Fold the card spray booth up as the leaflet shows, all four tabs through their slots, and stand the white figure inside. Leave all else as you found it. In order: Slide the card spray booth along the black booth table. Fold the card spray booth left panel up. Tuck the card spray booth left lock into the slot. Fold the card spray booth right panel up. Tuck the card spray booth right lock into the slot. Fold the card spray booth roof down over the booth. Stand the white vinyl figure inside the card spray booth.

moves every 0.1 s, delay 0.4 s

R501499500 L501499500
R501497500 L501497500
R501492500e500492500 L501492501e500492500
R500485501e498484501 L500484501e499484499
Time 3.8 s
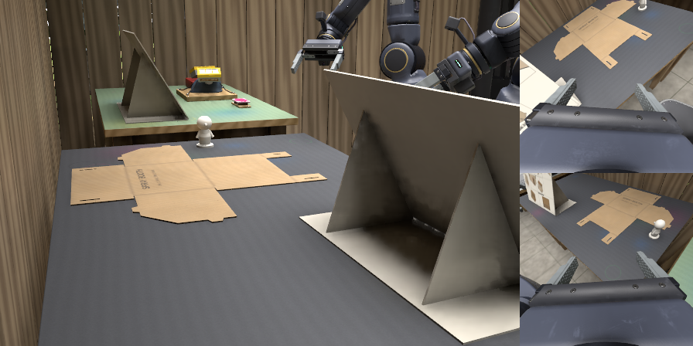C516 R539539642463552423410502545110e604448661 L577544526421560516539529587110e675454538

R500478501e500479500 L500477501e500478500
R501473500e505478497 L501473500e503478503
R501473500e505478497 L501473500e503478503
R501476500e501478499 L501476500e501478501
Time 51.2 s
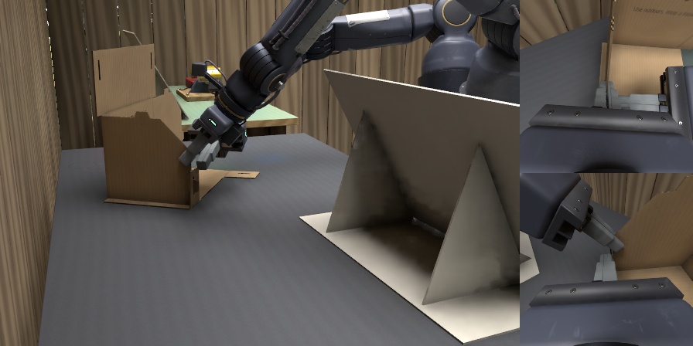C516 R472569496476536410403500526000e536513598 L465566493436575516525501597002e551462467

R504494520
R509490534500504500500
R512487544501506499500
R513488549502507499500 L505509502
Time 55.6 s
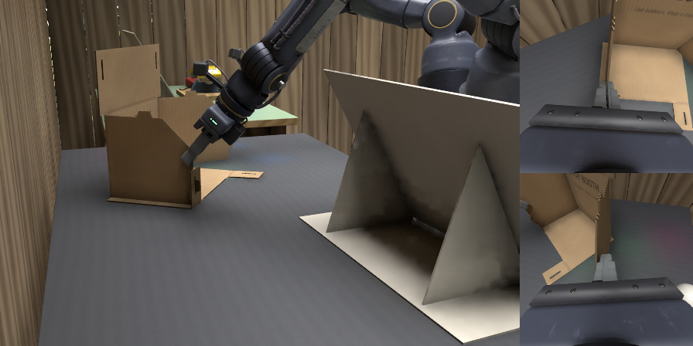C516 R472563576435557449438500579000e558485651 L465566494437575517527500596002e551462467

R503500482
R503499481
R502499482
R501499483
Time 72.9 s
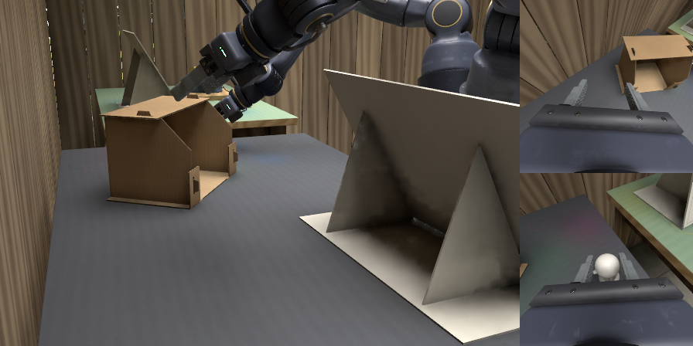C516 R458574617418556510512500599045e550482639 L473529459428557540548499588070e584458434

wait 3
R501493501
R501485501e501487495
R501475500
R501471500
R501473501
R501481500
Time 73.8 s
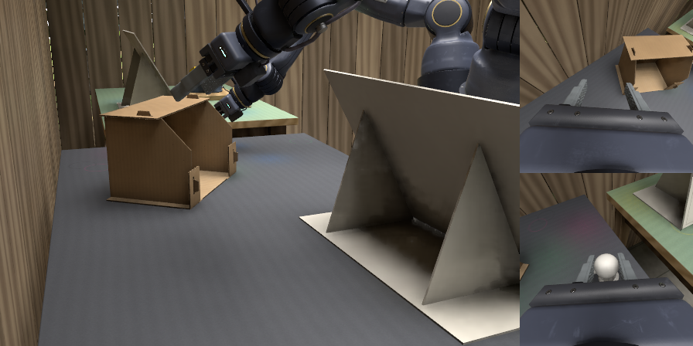C516 R458573618418556510512500599040e550482639 L473529459428557540548499588070e584458434

R501489500
hold
hold
hold
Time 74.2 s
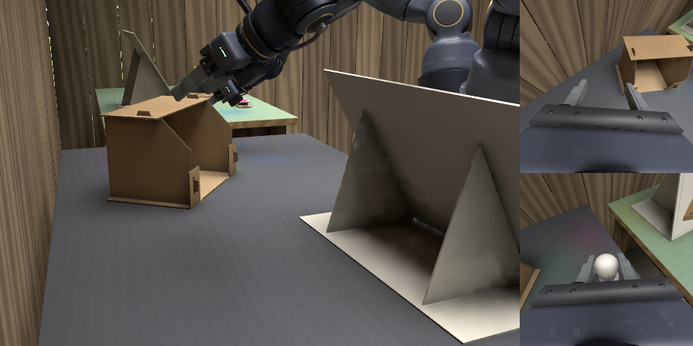C516 R458562617418556510512500599040e553472637 L473529458428557540548499588070e584458434

R508498493
R516497484
R527494473
R535493466
R539492462500499500500
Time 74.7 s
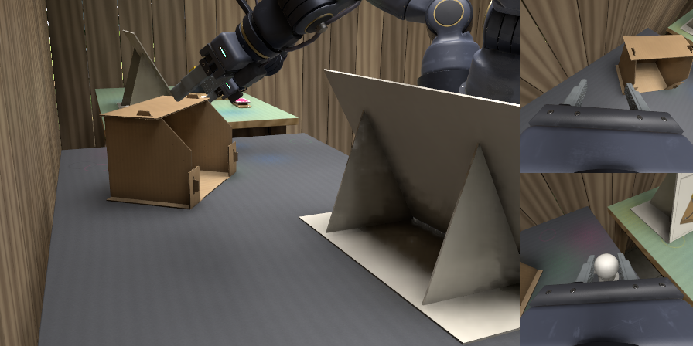C516 R458561617418556510512500599040e553470637 L473529459428557540548499588070e584458434

R539493460
R538493460500499500500
R538493457e495491479
R536494457500499500500e492494475
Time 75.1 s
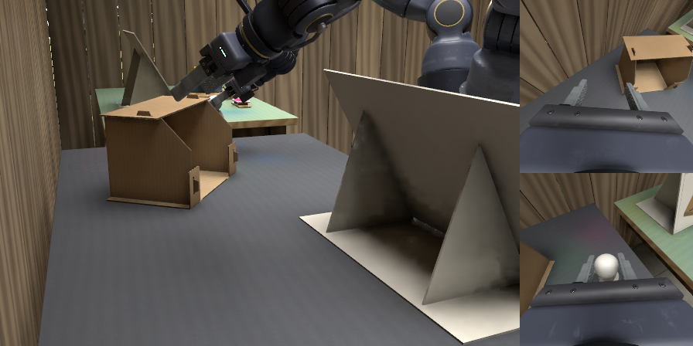C516 R468559607418556510512500599040e554466635 L473529459428557540548499588070e584458434

R534495455e490498472
R530496454500499500500e488501469
R527497450
R522497449500499500500
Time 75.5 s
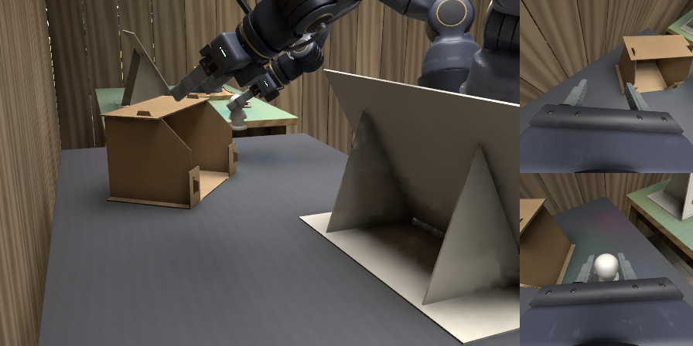C516 R484556590418556508510500599040e554462629 L473529458428557540548499588070e584458434

R518499448500499500500
R512500446500498500500
R506501446
R496503447
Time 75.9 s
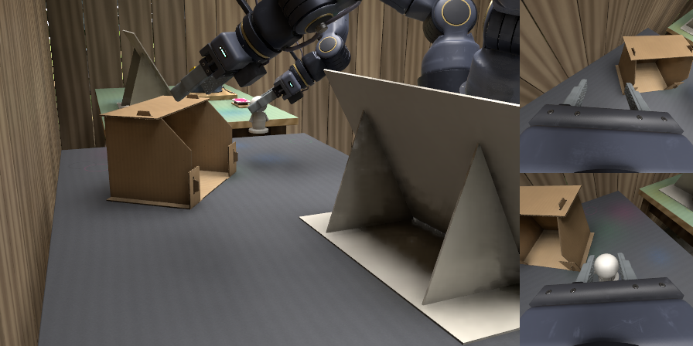C516 R497554570417556507509500600040e549461616 L473529458428557540548499588070e584458434

R486506449500499501500
R474509455500498501500
R466510460
R460510470499498500500
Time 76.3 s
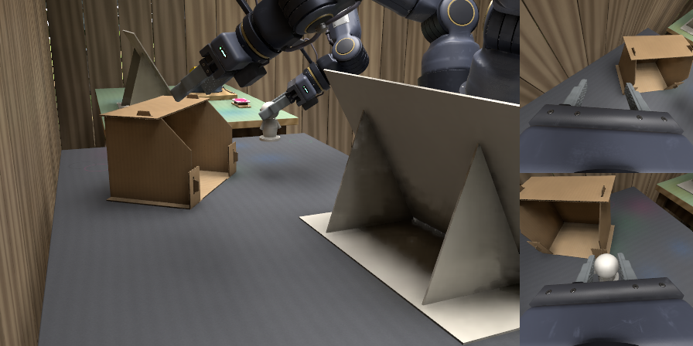C516 R502555548418556506507500600040e545466599 L473529458428557540548499588070e584458434

R456510477
R456510487
R459508496
R459508504
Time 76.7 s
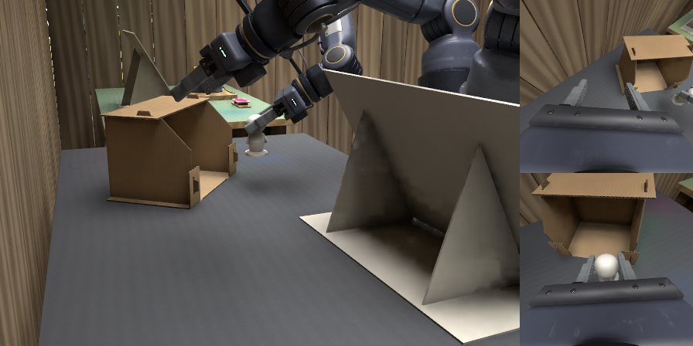C516 R492558528417556506506499600040e542474584 L473529458428557540548499588070e584458434

R459507508
R460507509
R462507509
R471508508 L501499501
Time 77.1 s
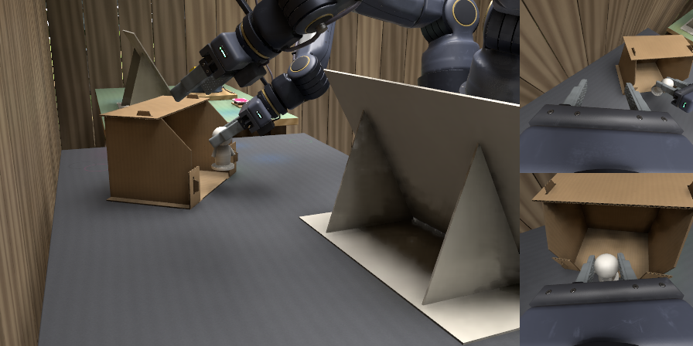C516 R474563521417556505505500600040e540483579 L473529458428557540548499588070e584457434

R481508506
R490509504
R495509503
R498509503
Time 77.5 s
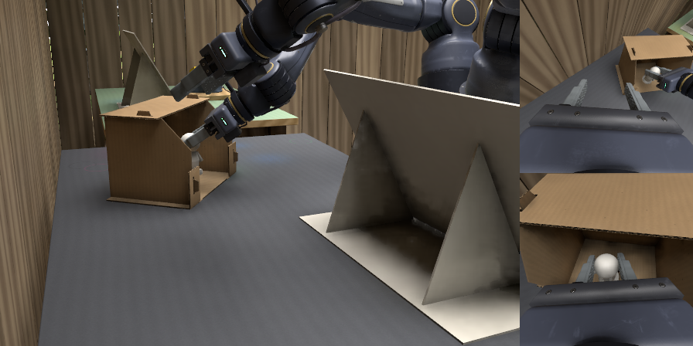C516 R457567523417556504505500600040e539492578 L473529458428557540548499588070e584457434

R499508502
R500505502
hold
hold
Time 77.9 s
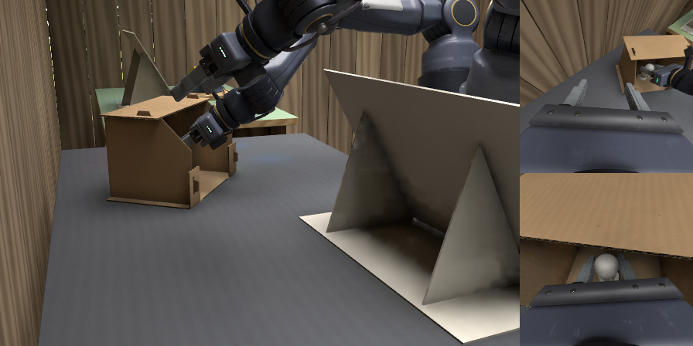C516 R452571524417556504505500600040e539497577 L473529458428557540548499588070e584457434

hold
hold
R501499502
hold
